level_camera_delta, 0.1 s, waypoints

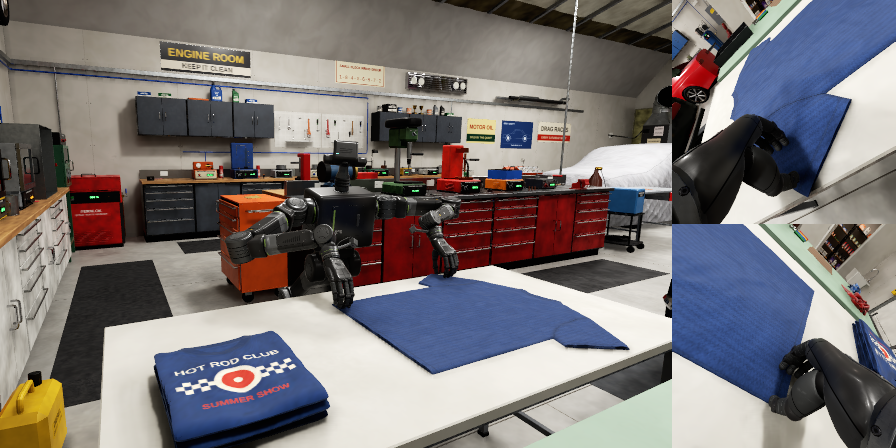R 25 465 1296, 0 100 0, 46 0 -89, 42, tips 15 19 124, 21 75 125, 4 75 125, -12 76 122, -27 78 109. L 426 464 1628, 0 100 0, -45 0 89, 42, tips 15 -19 125, 21 -75 125, 4 -75 126, -12 -76 122, -27 -78 109. Base. Camera 1287, 0 16 99, 100 -1 0

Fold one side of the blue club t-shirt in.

R500503498500500500499t500500500i500500500m500500500r500500500l500501500 L499503500500500500500t500500500i500500500r500500500l500499500 B500499500
